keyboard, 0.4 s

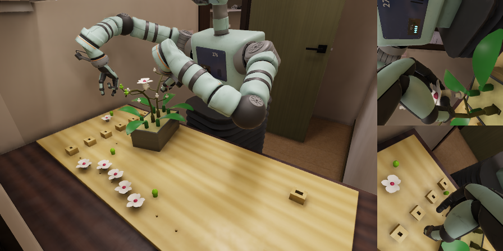R -336 292 804, -17 92 -35, 59 38 71, 17, tips 13 19 105, 12 61 105, 6 36 62. L -90 271 766, -46 84 28, -49 2 -87, 6, tips 14 -21 91, 16 -42 91, 5 -37 54. Base. Camera 474, -1 49 87, 100 3 0

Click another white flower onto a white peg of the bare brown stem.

L> f1 s2 x6
